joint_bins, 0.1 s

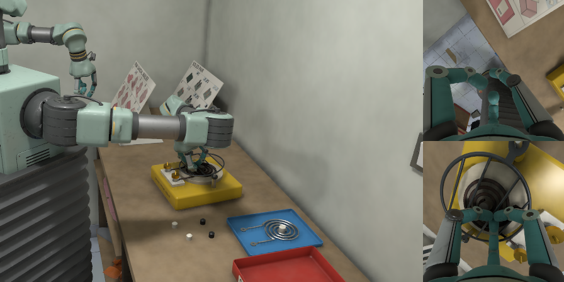R joints 84 48 -95 111 -152 102 66, 535 -286 87, 32 -20 -93, -78 50 -38, 2, tips 0 -10 133, 7 5 133, -6 5 133. L joints 105 44 -96 106 -123 102 -14, 536 216 239, 26 0 -97, 68 -71 18, 10, tips 0 -1 147, 16 -9 108, -17 -9 108. Torso joints 357. Base. Camera -585 -945 756, 81 44 -40, 50 -86 8

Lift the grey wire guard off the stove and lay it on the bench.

129 128 128 129 128 129 128 1 128 129 129 128 128 128 128 128 128 128 128 128 128 128 128 128 18 128 128 128 128 128 128 128 128 128 128 128 128 128
